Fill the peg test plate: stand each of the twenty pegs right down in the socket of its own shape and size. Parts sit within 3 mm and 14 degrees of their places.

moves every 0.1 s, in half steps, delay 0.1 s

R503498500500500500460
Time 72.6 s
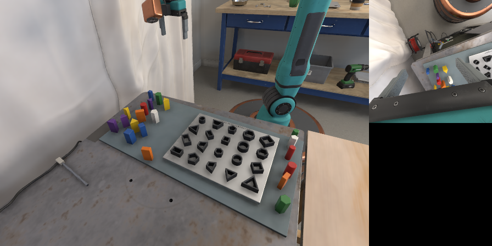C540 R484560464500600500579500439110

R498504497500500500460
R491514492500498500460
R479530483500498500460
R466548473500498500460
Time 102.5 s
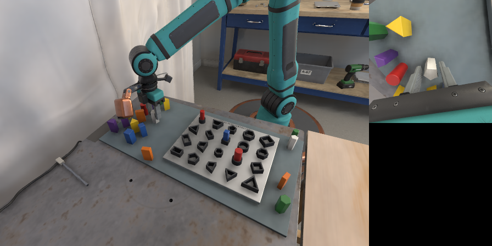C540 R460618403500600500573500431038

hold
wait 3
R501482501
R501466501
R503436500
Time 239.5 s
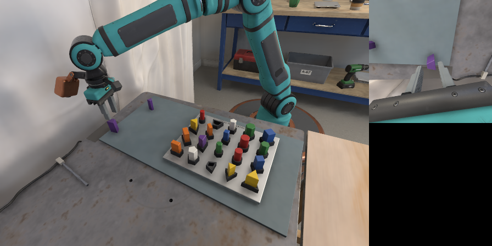C540 R422606391500600500469500405034

hold
hold
hold
hold
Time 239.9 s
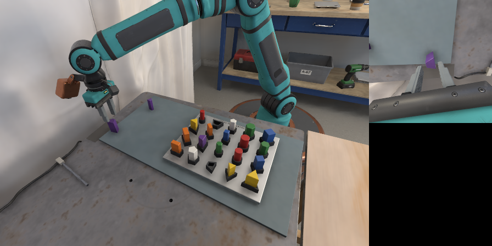C540 R421608391499600500466500406034

R502510499
R502524499
R502542499499502498500
R503552501
R503548501
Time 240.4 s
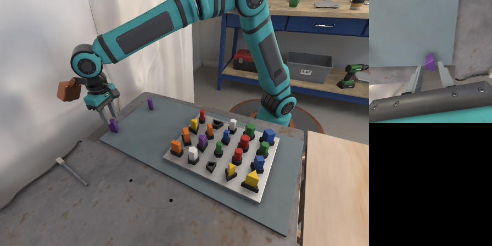C540 R420613391500600500465500406034

R503538501500500500500
R503522501
hold
hold
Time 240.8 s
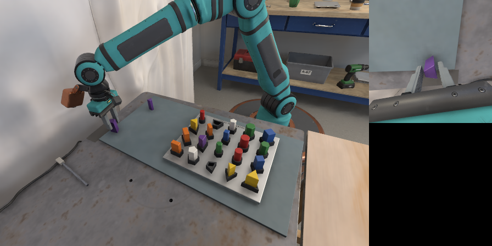C540 R420618391500600500465500406034

R502498499500500500466
hold
hold
hold
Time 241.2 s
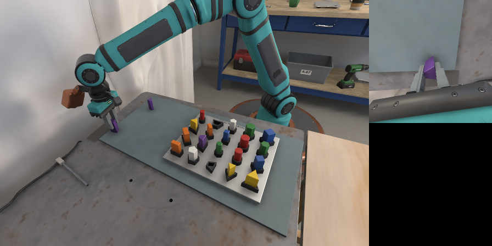C540 R420619391500600500465500406022

hold
hold
hold
R504496500
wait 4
R502482499
R502464499
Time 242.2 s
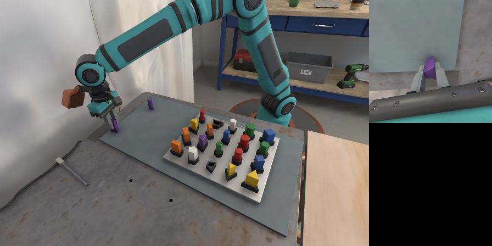C540 R421618391500600500465500406022

R502436499
R506414500500496500500
R523398500500482500500
R547392500500462500500
